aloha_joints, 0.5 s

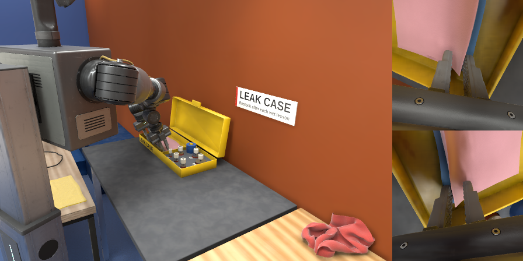R joints 76 -20 -116 38 -66 -12 88, 610 31 833, 31 -15 -94, 85 -40 34, 16. L joints 83 18 -125 59 -35 5 24, 698 219 834, 31 -15 -94, -85 40 -35, 16. Torso joints 807. Base. Camera -433 -839 1427, 79 51 -34, 55 -84 1
[1.446, 0.314, -2.189, 1.022, -0.605, 0.081, 0.427, 0.15, 1.319, -0.353, -2.024, 0.657, -1.151, -0.216, 1.535, 0.15, 0.807, 0.000, 0.000, 0.000]

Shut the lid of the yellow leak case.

[1.580, 0.390, -2.156, 1.228, -0.721, 0.042, 0.467, 0.15, 1.409, -0.297, -1.928, 0.863, -1.261, -0.258, 1.647, 0.15, 0.808, 0.000, 0.000, 0.000]
